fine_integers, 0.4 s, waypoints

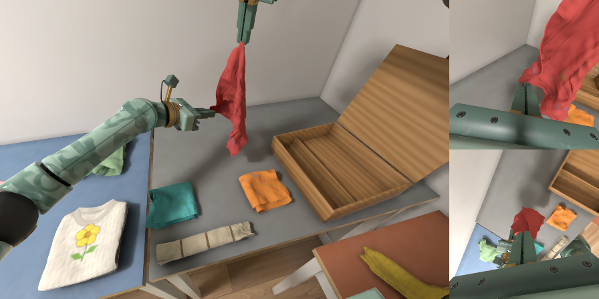R 608 -175 394, 16 3 -99, -71 -70 -14, 2. L 643 -94 182, 36 -86 -35, -92 -39 0, 2. Base. Head -14 46. Camera 174 -20 503, 68 -17 -72, -25 -97 0
60750,-17518,39382,-28033,11825,-2009,180,64348,-9384,18203,18044,-12027,12502,187,0,0,0,-2509,7982

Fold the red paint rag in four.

60775,-18299,39133,-28320,9590,-1003,196,63913,-7300,21511,18987,-13696,10469,17,-16,5,0,-2481,7993
